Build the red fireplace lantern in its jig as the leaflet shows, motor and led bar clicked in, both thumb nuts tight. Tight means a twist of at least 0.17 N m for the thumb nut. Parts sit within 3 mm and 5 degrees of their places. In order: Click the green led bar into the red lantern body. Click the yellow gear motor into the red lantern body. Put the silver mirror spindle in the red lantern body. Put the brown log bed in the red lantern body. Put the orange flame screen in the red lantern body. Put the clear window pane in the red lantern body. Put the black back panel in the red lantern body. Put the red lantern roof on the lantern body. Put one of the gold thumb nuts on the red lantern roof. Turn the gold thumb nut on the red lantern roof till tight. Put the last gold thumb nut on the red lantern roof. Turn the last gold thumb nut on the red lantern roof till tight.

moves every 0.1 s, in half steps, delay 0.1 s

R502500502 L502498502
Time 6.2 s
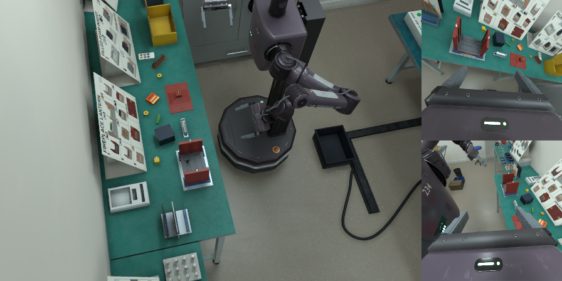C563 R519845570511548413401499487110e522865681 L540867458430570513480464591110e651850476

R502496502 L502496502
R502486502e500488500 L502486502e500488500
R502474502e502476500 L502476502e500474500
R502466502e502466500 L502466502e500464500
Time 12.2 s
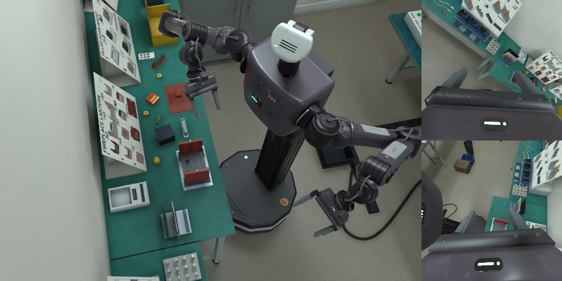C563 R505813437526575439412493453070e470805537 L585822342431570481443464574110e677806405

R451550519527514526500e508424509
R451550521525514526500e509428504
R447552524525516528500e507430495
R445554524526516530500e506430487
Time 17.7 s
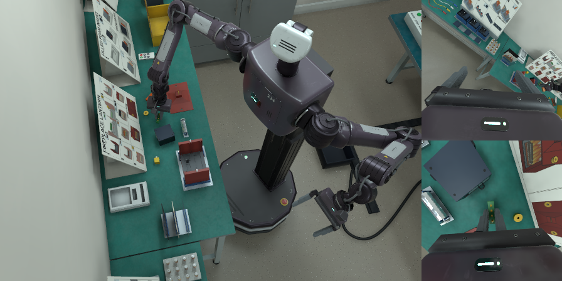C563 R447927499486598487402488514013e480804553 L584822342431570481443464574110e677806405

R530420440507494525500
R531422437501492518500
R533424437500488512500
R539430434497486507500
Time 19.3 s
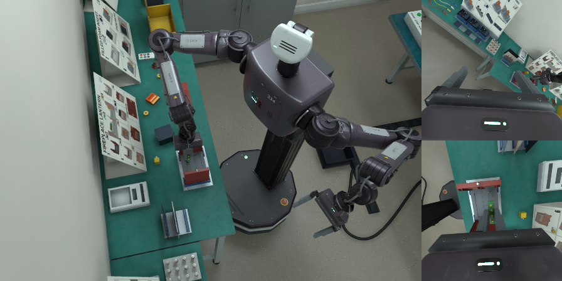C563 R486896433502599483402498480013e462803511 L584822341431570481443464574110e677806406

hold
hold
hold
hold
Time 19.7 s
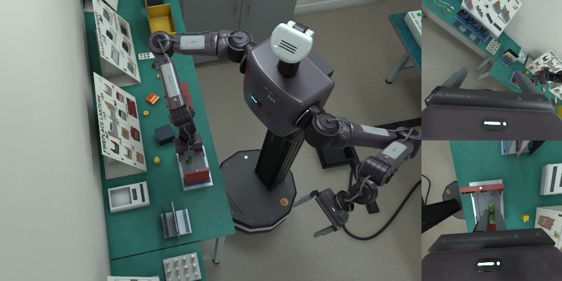C563 R487897432504598483402500479013e462803509 L585822341431570481443464574110e677806406

hold
hold
hold
R499500506
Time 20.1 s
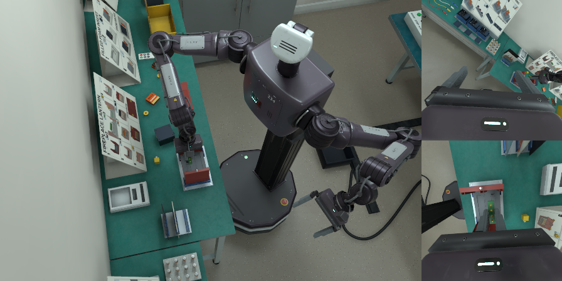C563 R487897431504599483402500479013e462803509 L584822341431570481443464574110e677806405

hold
hold
hold
R494524503
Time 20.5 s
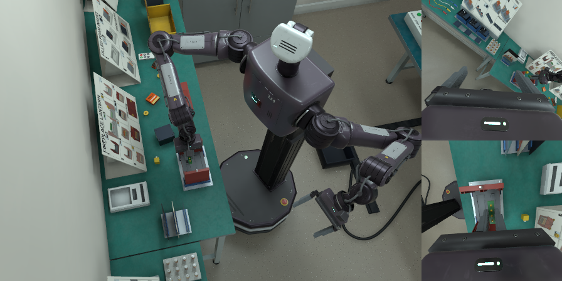C563 R487897432503598483402500479013e462803509 L584822341431570481443464574110e677806406

R491552504
R495568505
R499572504
R501562504
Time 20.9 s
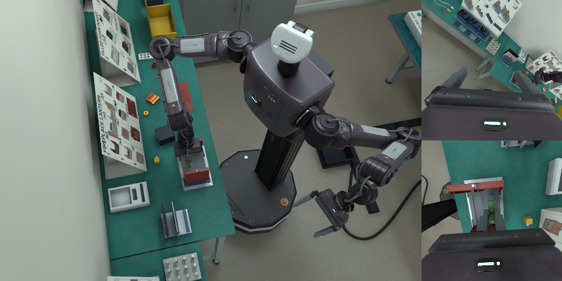C563 R485909432504599483402500479013e462808508 L584822341431570481443464574110e677806405

R501542504
R502520502
hold
hold
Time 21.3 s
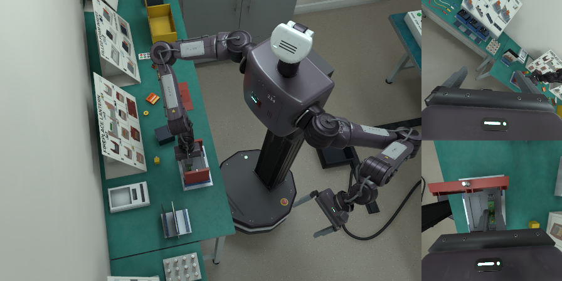C563 R485917432504598483402500479013e463813507 L584822341431570481443464574110e677806406

hold
hold
R500522502
R500544500
R502546500
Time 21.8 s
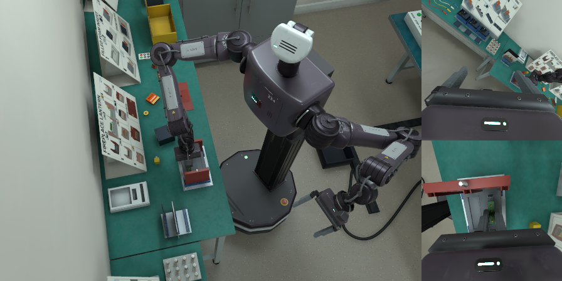C563 R485921432504599483402500479013e463814506 L585822341431570481443464574110e677806406

R500534502
R501524504
R500516502
R500512502
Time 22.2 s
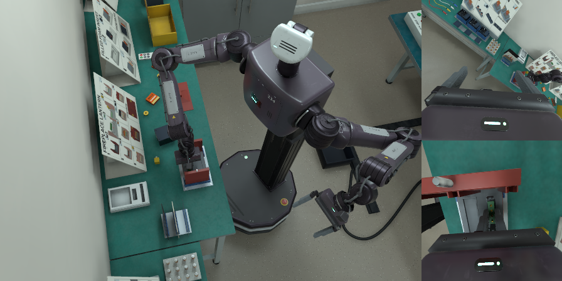C563 R485928432503599483402500479013e464818504 L584822341431570481443464574110e677806406

R502510502
R502508502
R500506502500500498500
hold
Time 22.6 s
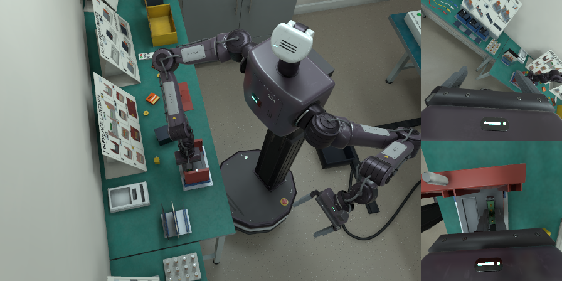C563 R485929432503598483402500479013e465819503 L585822341431570481443464574110e677806406

hold
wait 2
R500504502500500500514
R500500502500500500511
hold
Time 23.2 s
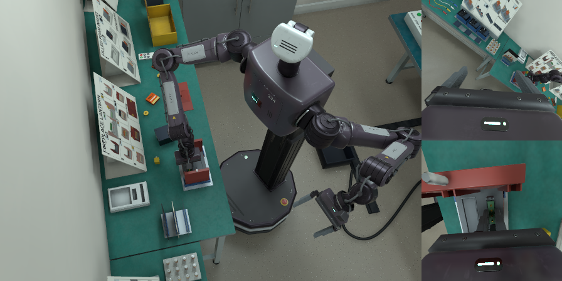C563 R485929432503599483402500479013e464819503 L585822341431570481443464574110e677806405

hold
hold
R503498504
hold
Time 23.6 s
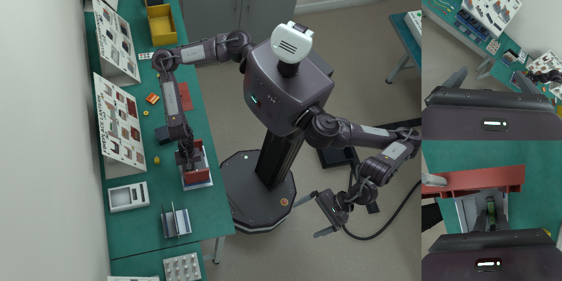C563 R485929432504598483402500479024e464819503 L584822341431570481443464574110e677806406

hold
hold
hold
R500476502
R500448502
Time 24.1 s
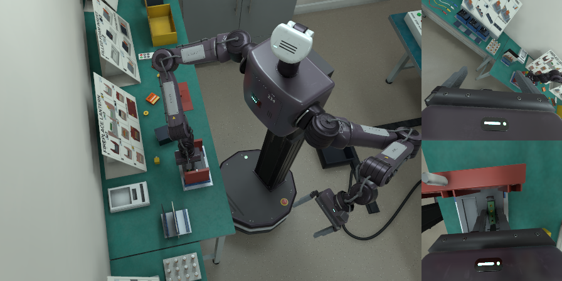C563 R486929432504599483402500479024e464819504 L584822341431570481443464574110e677806405

R500422502e488456514
R497408505500500502524
R470416512494502513500
R440440519490504524500 L501498504
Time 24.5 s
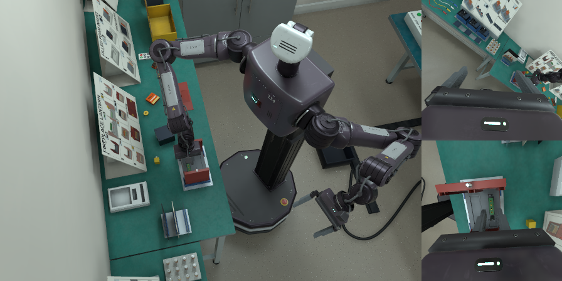C563 R484911432501598482402498479024e462811507 L585822341431570481443464574110e677806406

R418482527494506521500
R407520533498504513500
R403540534501504506500
R405544534
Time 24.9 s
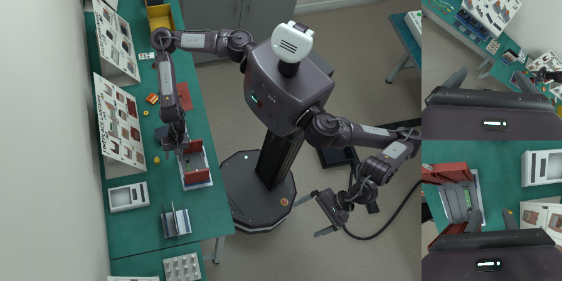C563 R466909438488597479403484483048e463807517 L585822341431570481443464574110e677806406

R416550532503502493500
R430552529503502485500
R457546520505500481500
R484536511504500479500
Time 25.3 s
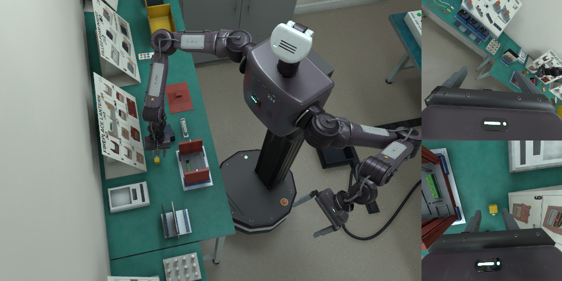C563 R448921444495598481402492485048e464810518 L584822341431570481443464574110e677806406

R497520505502500487500
hold
R502498502500500500500
hold
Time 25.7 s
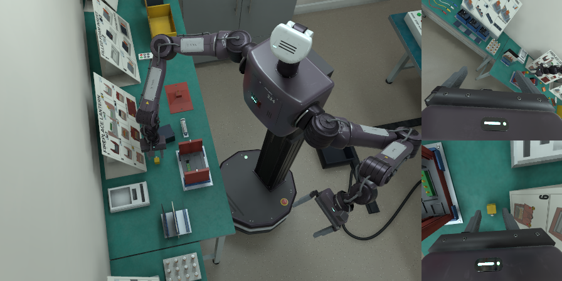C563 R447925445503598483401500484048e463812515 L584822341431570481443464574110e677806406

hold
hold
R500520502500498500500
R503540504500496500500
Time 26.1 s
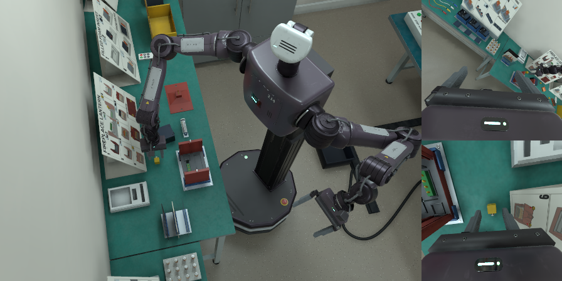C563 R447925445503598483401500484048e463812514 L584822341431570481443464574110e677806406

R503544504500496500500
R500534502
R502520502
hold
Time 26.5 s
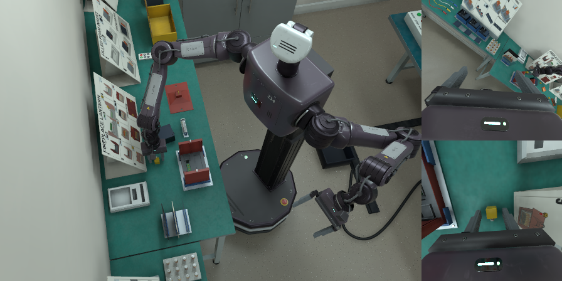C563 R447934445504599483402500482048e464817511 L584822341431570481443464574110e677806406

hold
R500498502500500500460
R500498502500500500460
R500498502500500500460
R500498502500500500460
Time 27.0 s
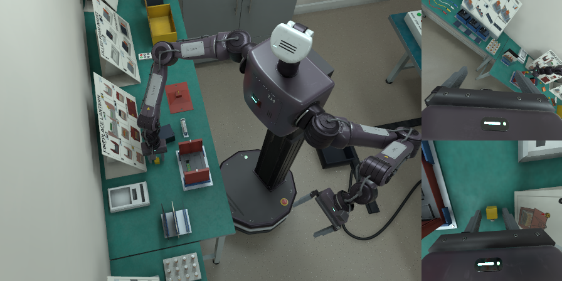C563 R447934445504599483402500482046e464817511 L584822341431570481443464574110e677806406

R500498502498500500469
hold
R502500502500500500500
hold
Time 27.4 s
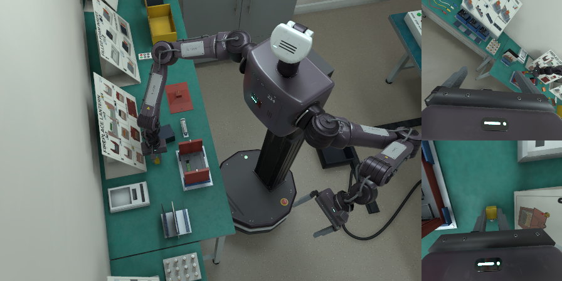C563 R447934445503598483402500482023e464817511 L584822341431570481443464574110e677806406

hold
hold
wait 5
R502484502500504500500e496488499
R502468502502512500500
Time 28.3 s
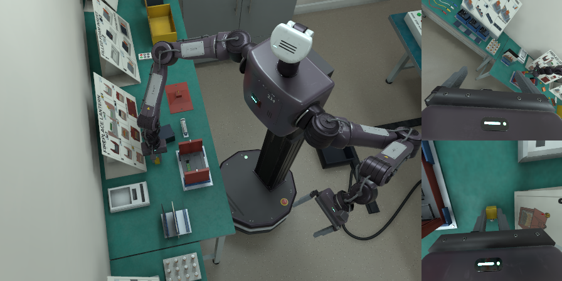C563 R447934445503598483402500482023e464817511 L584822341431570481443464574110e677806406

R502462502504532497500
R507466503507550493500
R509466502509558492500
R511462504509560492500
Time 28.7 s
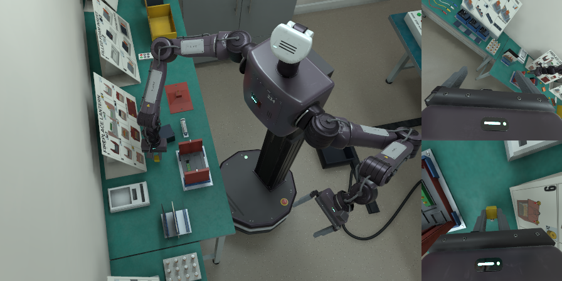C563 R448927445503599485400503505023e464814513 L584822341431570481443464574110e677806406

R517460503507560495500
R521458502507560495500
R525456504508560497500
R527454503508560497500
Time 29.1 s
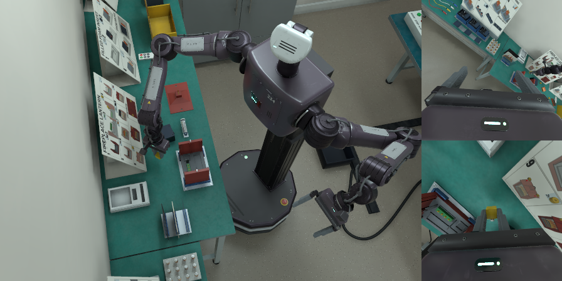C563 R451918445502599490413506550023e464813515 L584822341431570481443464574110e677806406

R531454502508562497500
R533454502508562497500
R531456502508560499500e497488492
R531460502508560499500e496486489
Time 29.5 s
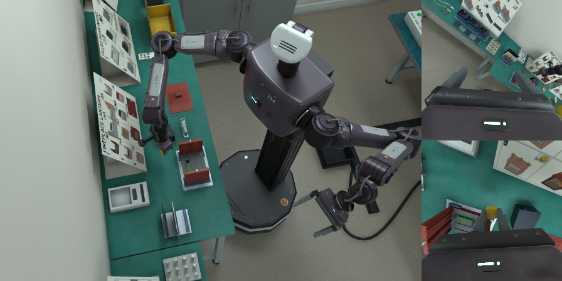C563 R458908445500600495446504584023e464812517 L584822341431570481443464574110e677806406

R533464502508562501500e493474483
R533468502506562501500e491462475
R533472504506562501500e491454475
R533474504507562503500e493454473
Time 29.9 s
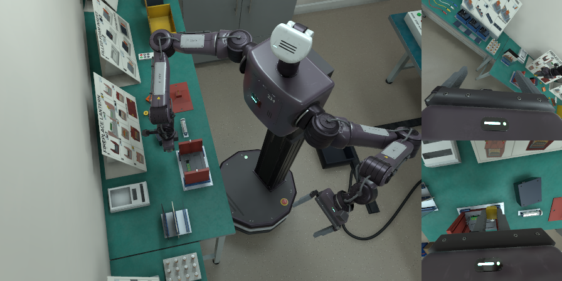C563 R465900445499600501490499599023e462806514 L584822341431570481443464574110e677806406

R533478504507560505500e494458469
R533482504507560505500e496466468
R533486504505562505500e498472468 Le500494502
R533490502505562505500e500470465
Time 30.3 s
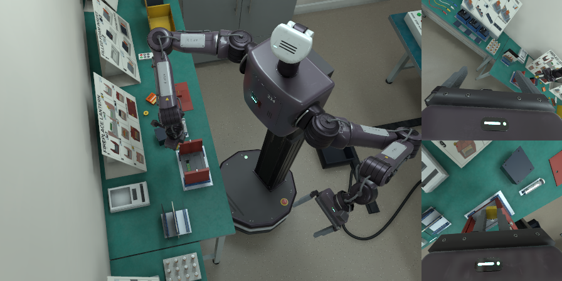C563 R472895446498600506536495593023e461797508 L584822341431570481443464574110e677806406

R531496502505562505500e502484465
R529500503505562507500e502486465
R525508505506560509500e500496469
R519516505504560509500e501508473
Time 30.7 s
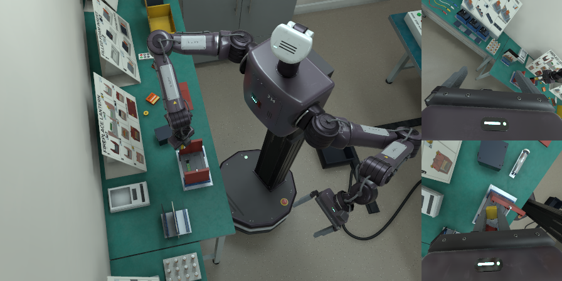C563 R479895446497599512575494565023e461792500 L584822341431570481443464574110e677805406

R515526505504560509500
R511536504504556509500
R507558503503534506500
R502576502
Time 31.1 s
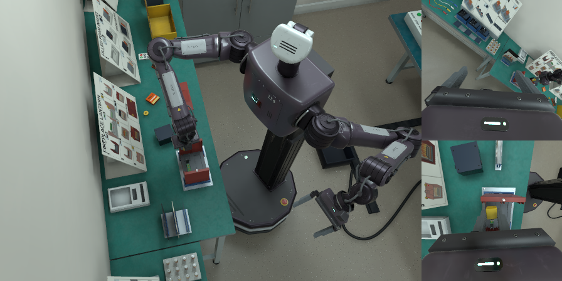C563 R482900446496598517597499526023e462796494 L585822341431570481443464574110e677805406

R500566502
R501544504498500500500
R501522504
hold
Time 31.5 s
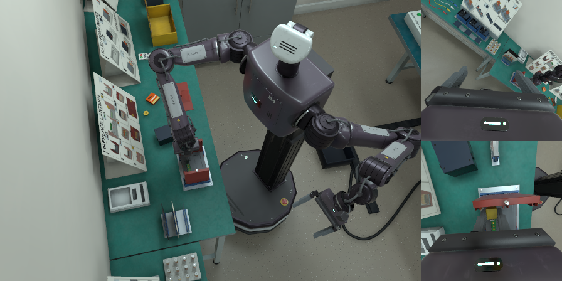C563 R482914446496598518598500521023e463805491 L584822341431570481443464574110e677805406

hold
hold
hold
hold
hold
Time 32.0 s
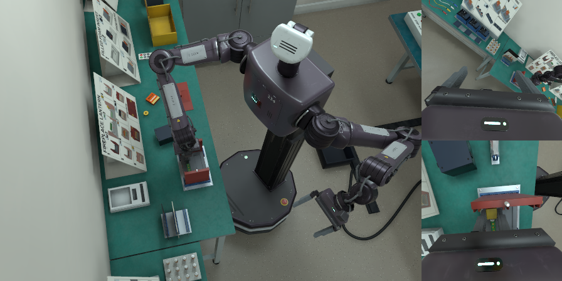C563 R482915446496598517598500521023e463805491 L584822341431570481443464574110e677805406

hold
R499498504
hold
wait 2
R500522502
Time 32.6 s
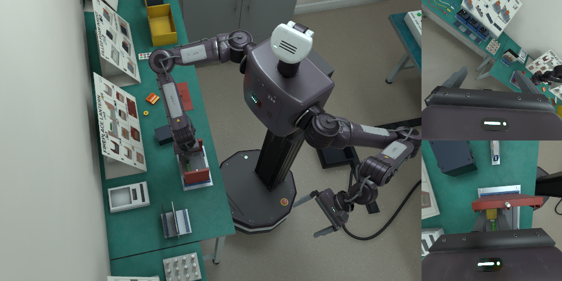C563 R482915447496598517598500521023e463805491 L585822341431570481443464574110e677805406

R498544502
R499546504
R501534504
R500524502
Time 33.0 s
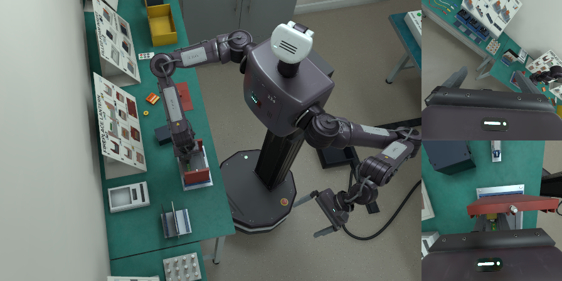C563 R482922447496598518598500521023e464810489 L584822341431570481443464574110e677805406

R500516502
R500512502
R500512502
hold
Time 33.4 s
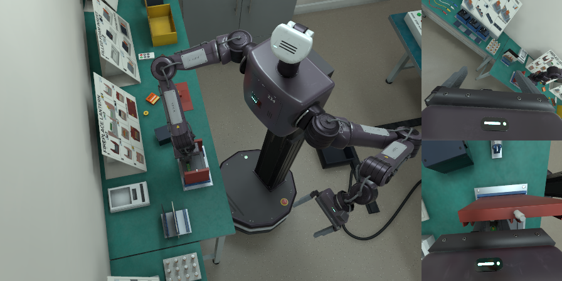C563 R482927447496598517598500521023e464812489 L585822341431570481443464574110e677805406

hold
hold
R498502502500500500515
R500500502500500500511
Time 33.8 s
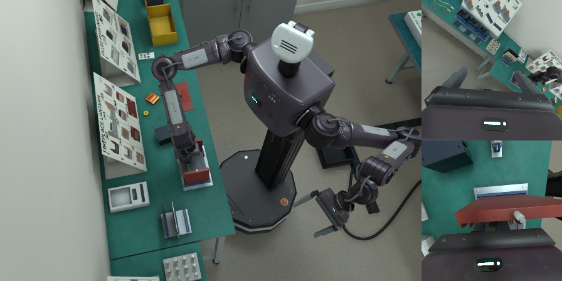C563 R482927447496598517598500521023e464813489 L585822341431570481443464574110e677805406

hold
hold
hold
hold
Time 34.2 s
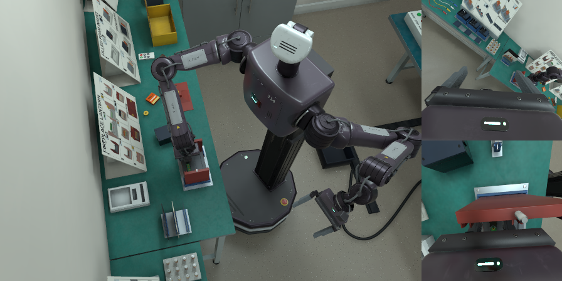C563 R482927446496598517598500521037e464813488 L584822341431570481443464574110e677805406

hold
hold
hold
hold
R500474502
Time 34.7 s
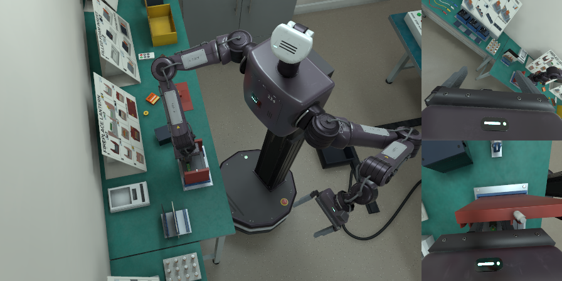C563 R482927446496598517598500521034e464813488 L585822341431570481443464574110e677805406

R500446502
R500420502
R501404504500498500510
R498408502496484501500e491442526
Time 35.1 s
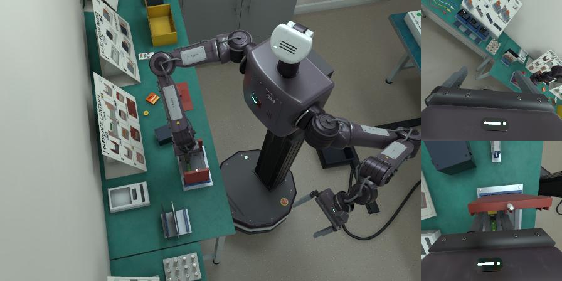C563 R482916446496598517598500521034e463807492 L584822341431570481443464574110e677805406

R498422502490466502500
R499438504486452501500
R497450507484442501500
R496460511487438505500
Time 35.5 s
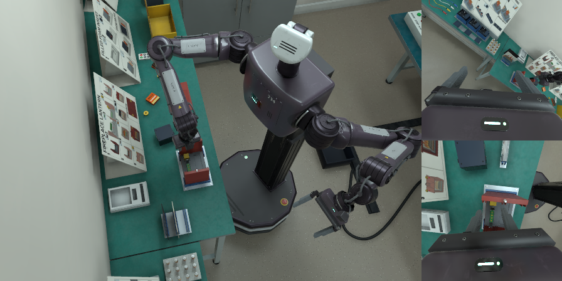C563 R482899446492599509590503543044e461796500 L585822341431570481443464574110e677805406

R497468515489438508500
R497476519493438507500e505480550
R496484525496438509500e508482553
R495492529499436508500
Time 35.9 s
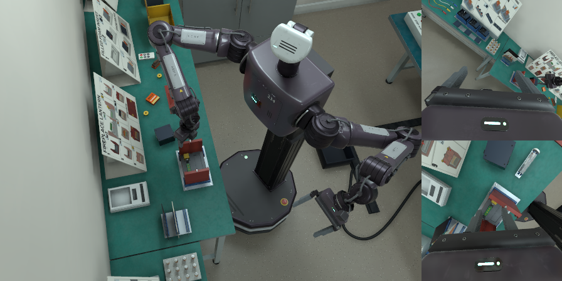C563 R481891449487599495560512579044e462791512 L584822341431570481443464574110e677805406

R496500535504436509500
R496506535506438509500
R498510535507438507500e514516552
R498514533507436507500e513522548
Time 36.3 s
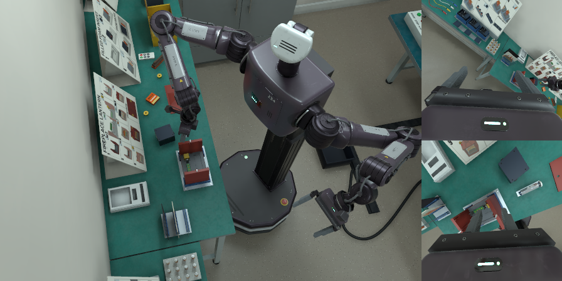C563 R480891456484598490514513598044e464790524 L584822341431570481443464574110e677805406

R498518533508436509500e515526548
R496522535508436509500e517524550
R497524537510438508500e519520545
R499528537510438508500e523524547
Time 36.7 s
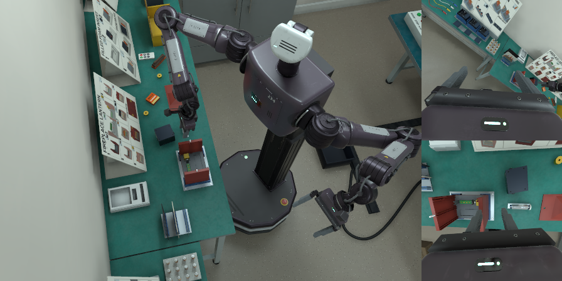C563 R479895463484598488465506594044e468795535 L584822341431570481443464574110e677805406

R497532539507436507500e527520550 Le497504494
R497536541507436505500e534518551
R499536541507436505500e534518551
R500540543504436501500e535508546
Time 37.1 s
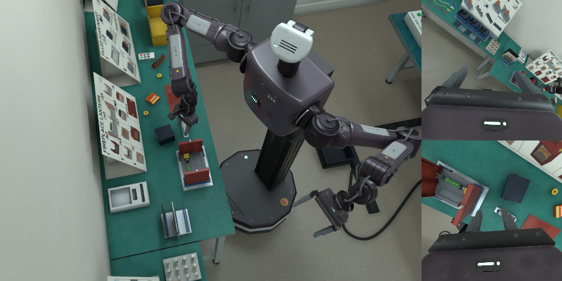C563 R479903471485598487426498567044e474800546 L584822341431570481443464574110e677806405

R500546545502436498500e537506544
R500548545499436496500e536508540
R500550547495436497500
R500550543493440497500
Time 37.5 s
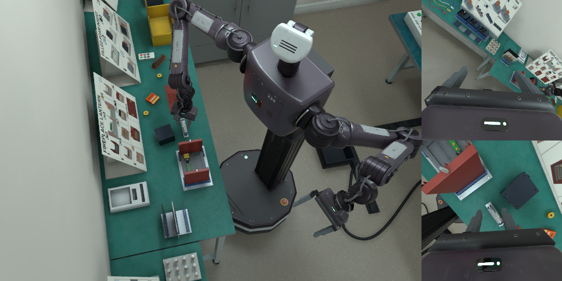C563 R478913481493598483403497524044e482802555 L584822341431570481443464574110e677806405

R501546536491448498500
R503532526493460497500
R503516516495474497500
R501506508498488498500
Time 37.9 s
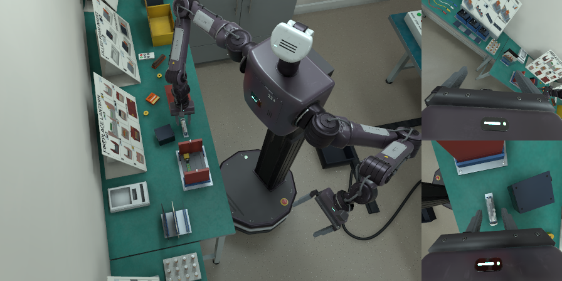C563 R478922489503597478401500485044e485803558 L584822342431570481443464574110e677806405

hold
hold
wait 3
R502500500
hold
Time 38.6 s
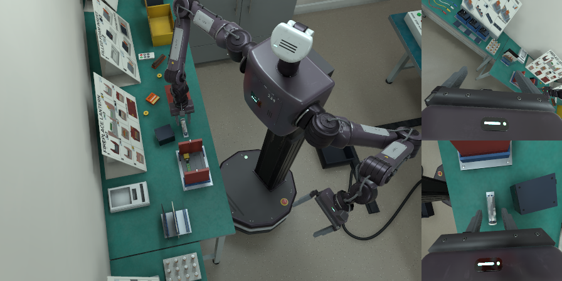C563 R478923490505597477402500480044e485803558 L584822341431570481443464574110e677806405

hold
R502498502
hold
R502502502
R504520501
R505538503
